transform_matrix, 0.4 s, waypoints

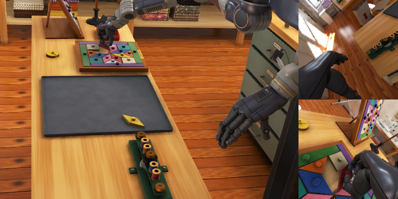R 502 -689 39, 2 -6 -100, 46 -89 6, 2, tips 18 34 106, 18 58 108, 7 44 65, -10 42 58, -22 41 53. L 335 347 252, 0 0 -100, -100 0 0, 96, tips 15 12 123, 21 -106 124, 4 -106 125, -13 -107 122, -28 -104 102. Base. Camera 812 1149 827, -25 -84 -49, -97 23 10
right matrix: 0.888 0.460 0.024 0.502 0.461 -0.886 -0.056 -0.689 -0.004 0.061 -0.998 0.039; gripper: 0.002; thumb: 0.018 0.034 0.106; index: 0.018 0.058 0.108; middle: 0.007 0.044 0.065; ring: -0.010 0.042 0.058; little: -0.022 0.041 0.053
left matrix: 0.001 -1.000 -0.003 0.335 -1.000 -0.001 -0.001 0.347 0.001 0.003 -1.000 0.252; gripper: 0.096; thumb: 0.015 0.012 0.123; index: 0.021 -0.106 0.124; middle: 0.004 -0.106 0.125; ring: -0.013 -0.107 0.122; little: -0.028 -0.104 0.102
base: 0.000 0.000 0.000

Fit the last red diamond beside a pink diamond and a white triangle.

right matrix: 0.875 0.482 0.036 0.501 0.484 -0.874 -0.051 -0.686 0.007 0.063 -0.998 0.030; gripper: 0.000; thumb: 0.018 0.036 0.105; index: 0.018 0.055 0.106; middle: 0.007 0.044 0.066; little: -0.021 0.041 0.053
left matrix: 0.001 -1.000 -0.002 0.335 -1.000 -0.001 -0.002 0.347 0.002 0.002 -1.000 0.252
